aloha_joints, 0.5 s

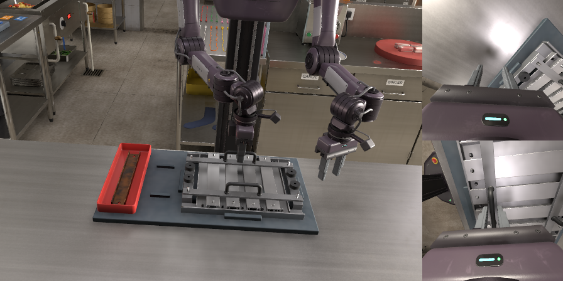R joints 5 -3 -25 86 -30 -92 -36, 421 -17 70, 0 0 -100, 100 1 0, 20. L joints 19 1 13 73 -72 -93 88, 507 232 89, 0 0 -100, 49 -87 0, 44. Torso joints 905. Base. Camera 1433 -131 739, -85 2 -52, -2 100 7
[0.327, 0.017, 0.226, 1.273, -1.250, -1.626, 1.543, 0.40, 0.091, -0.059, -0.429, 1.495, -0.525, -1.604, -0.621, 0.19, 0.905, 0.000, 0.000, 0.000]

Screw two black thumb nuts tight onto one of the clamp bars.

[0.327, 0.016, 0.216, 1.272, -1.244, -1.624, 1.546, 0.40, 0.086, -0.072, -0.411, 1.519, -0.530, -1.634, -0.628, 0.40, 0.905, 0.000, 0.000, 0.000]
